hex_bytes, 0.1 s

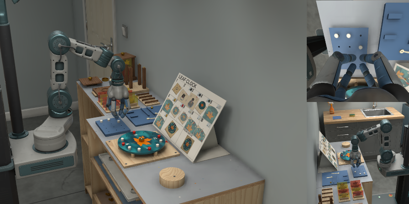R -175 806 1828, 0 100 -1, 93 0 -36, 21, tips 0 -20 158, 20 0 158, 0 20 158, -20 0 157. Base. Camera 871, 0 38 93, 100 0 0

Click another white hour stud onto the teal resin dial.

8627C9858800800800DDE800800800800800800800800800800800800800800800
